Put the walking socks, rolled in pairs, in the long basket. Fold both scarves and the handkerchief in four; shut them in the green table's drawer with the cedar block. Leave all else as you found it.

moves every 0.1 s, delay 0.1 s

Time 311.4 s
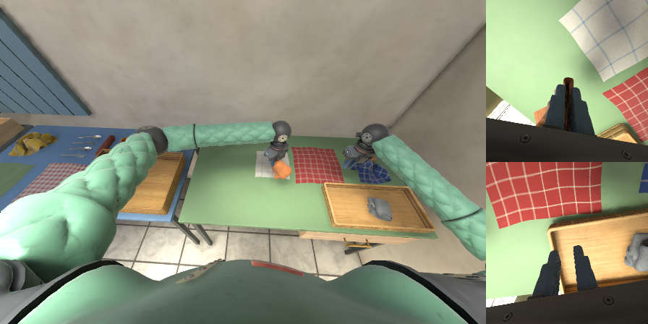C552 R631667373500600500600500501019e676622254 L540668377502600498583500555007e417607356 E500552

B507469500
B508462500
B509460500
B509456499
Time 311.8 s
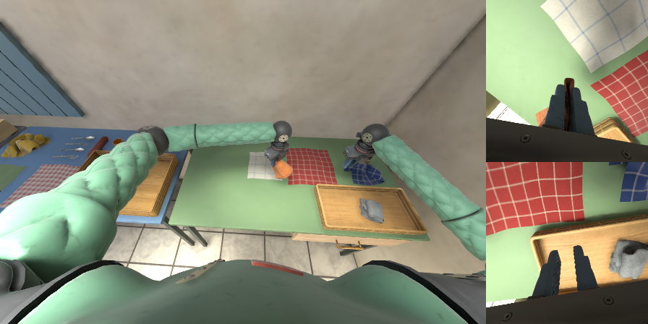C552 R631668372500600500600500501019e675622254 L539669377501600498583500555007e416607356 E500552

B510454499
B510455500
B509455500
B508457499
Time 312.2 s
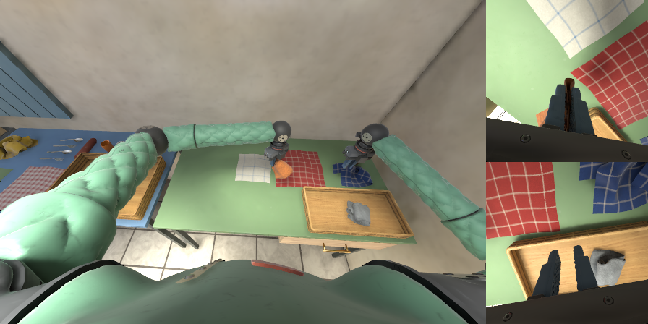C552 R630668372500600500600500501019e675622253 L539669377501600498583500555007e415607356 E500552

B508460499
B508465500
B507470500
B505475500
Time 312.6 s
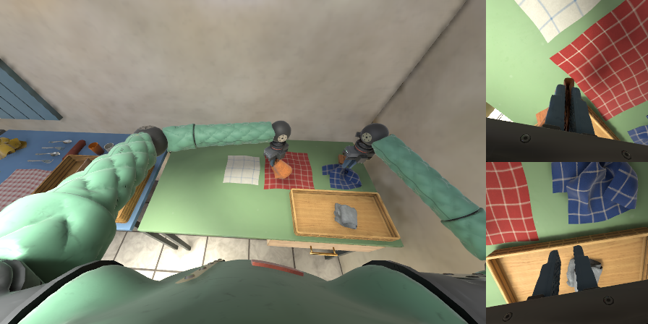C552 R629668372500600500600500501019e673622254 L538668377501600498583500555007e413607356 E500552

B504482500
B502489500
hold
hold
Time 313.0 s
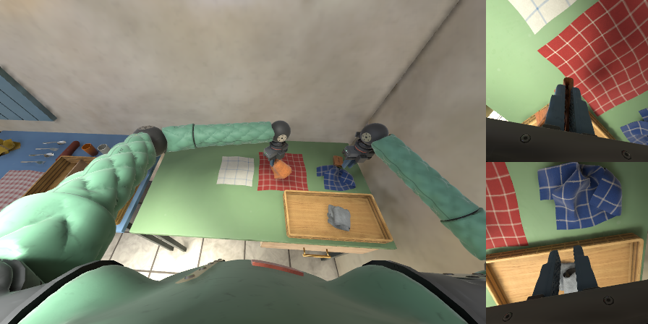C552 R629668372500600500600500501019e671622253 L537669376501600498583500555007e411607355 E500552

hold
hold
hold
hold
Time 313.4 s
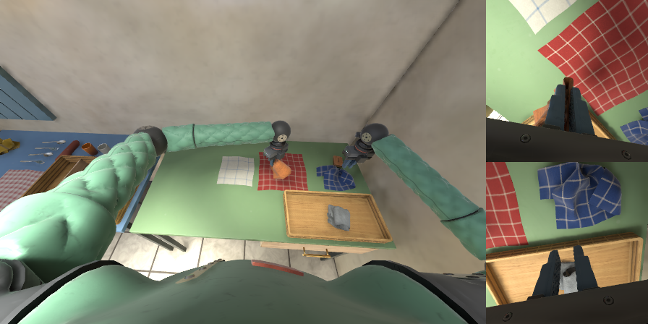C552 R630667372500600500600500501019e673622253 L539668377502600498583500555007e413607356 E500552

hold
hold
hold
hold
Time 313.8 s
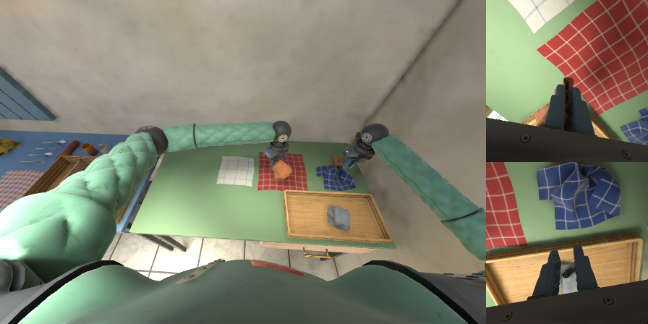C552 R630668372500600500600500501019e672622253 L538669377501600498583500555007e413607355 E500552

hold
Re491513505
Re482526504
Re476533503
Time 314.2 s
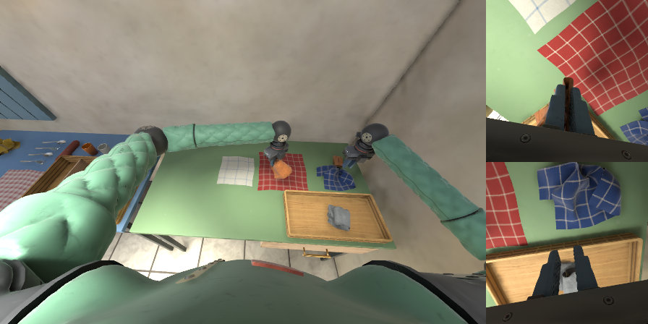C552 R630667372500600500600500501019e670627253 L539668377501600498583500555007e413607355 E500552

Re474534504
Re472534505
Re472532506
Re471530507
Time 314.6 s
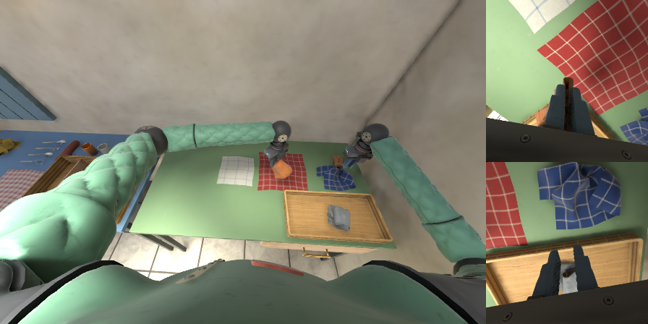C552 R630667372499600500600501501019e659640252 L539668377501600498583500555007e413607355 E500552

Re470529508
Re470527509
Re471525510
Re470524511
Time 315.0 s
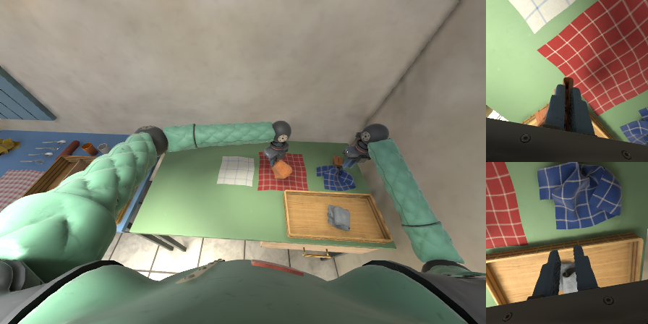C552 R630668372499600500600501501019e647652253 L539669377501600498583500555007e413607355 E500552

Re474519511
hold
hold
hold
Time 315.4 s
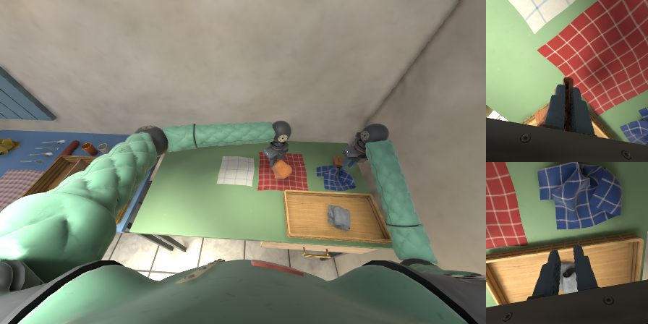C552 R631667372499600500600501501019e641657254 L539669377501600498583500555007e414607355 E500552

hold
L504499495499501500500
L508499491499502500500
L514499487498503500500
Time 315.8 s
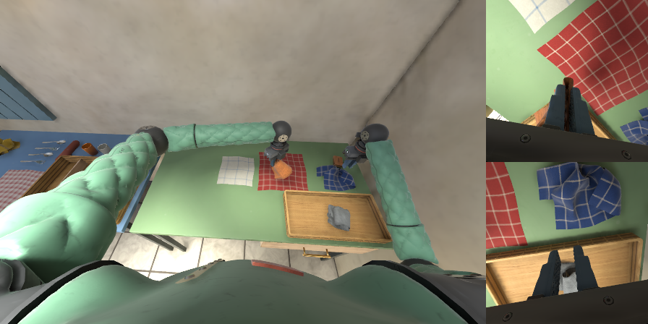C552 R631668372500600500600500501019e641657254 L540669376501600497584501555007e416607356 E500552

L517500484497504500500
L522502480497505500500
L523503480497506500500
L523504480497506500500
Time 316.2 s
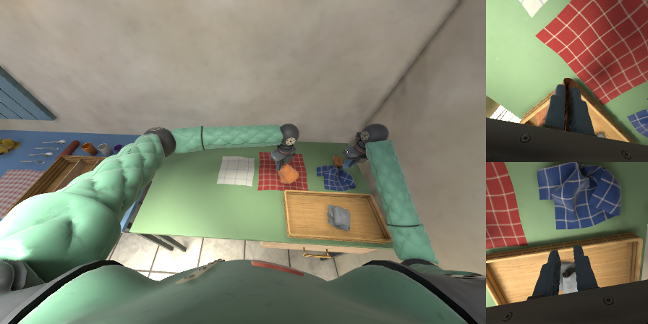C552 R631668372500600500600500501019e641657254 L549670369501600493587503549007e424610356 E500552

L523505479496506500500e527505500
L522506480496505499500
L521506482496505499500
L521508481496506500500
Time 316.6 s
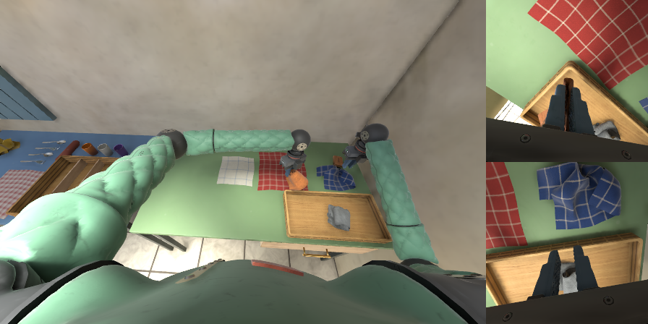C552 R630667372500600500600500501019e641657254 L558673361500599487591505542007e434612355 E500552

L521509481497506500500
L520509482497505500500
L520509482496505500500
L519509483496506500500
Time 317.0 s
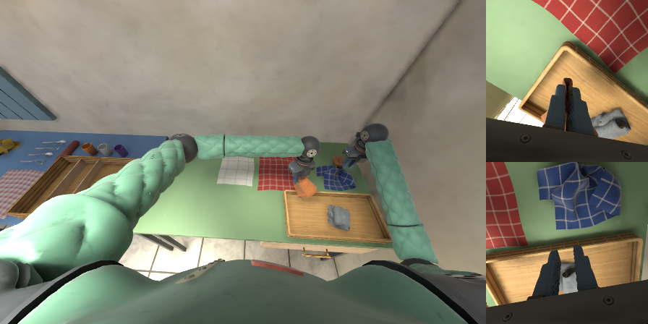C552 R630667372500600500600500501019e640657254 L568677354498598482594508534007e444616353 E500552

L519510484497506500505e527505495
L520511484497505500500e529504495
L520512484497505501500
L521515483497505501500
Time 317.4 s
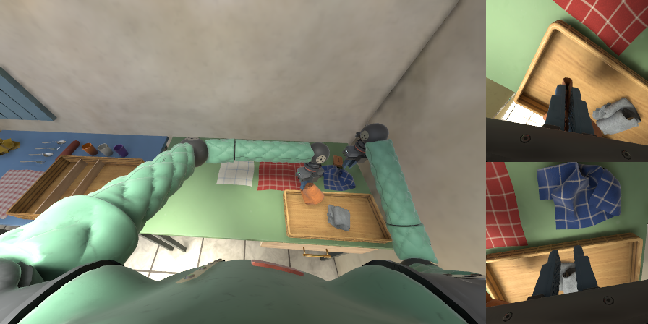C552 R630667372500600500600500501019e640657255 L576682347496597477596510525007e454618351 E500552

L521517483497505502500
L520519484497505502500
L519520485497505502500
L516521486497505502500
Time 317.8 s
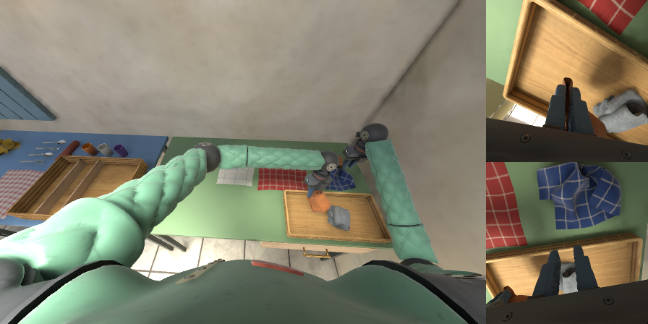C552 R630667373500600500600500501019e640657255 L586691341491596473597514517007e466622346 E500552

L512521489498505502500
L506521492498505502500
L498522494498504502500e516505491
L488522496499503502500
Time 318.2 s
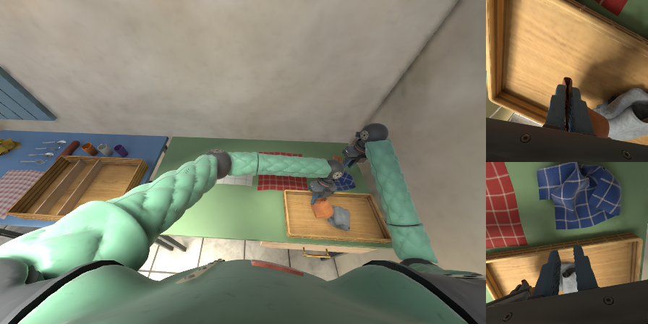C552 R630667373500600500600500501019e640657255 L590700337486594470598518510007e473625342 E500552

L480522498500503502500
L477519498501503503500
L480513499502503503500
L484509499502502503500
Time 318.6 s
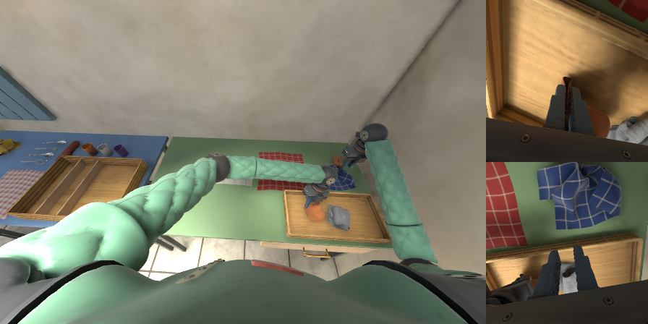C552 R630667373500600500600500501019e640657255 L583710336481594471597522505007e470628341 E500552

L488506500502502502500
L492503500
L496500499
hold
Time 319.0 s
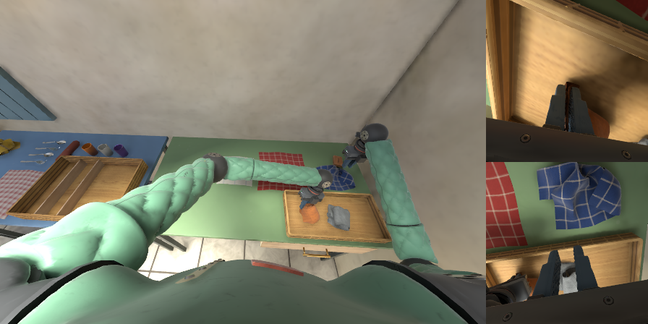C552 R630668373500600500600500501019e640657255 L578712336478594473597524504007e468628342 E500552

hold
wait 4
L499498499500500500518
L499497499500500500538
L499497499
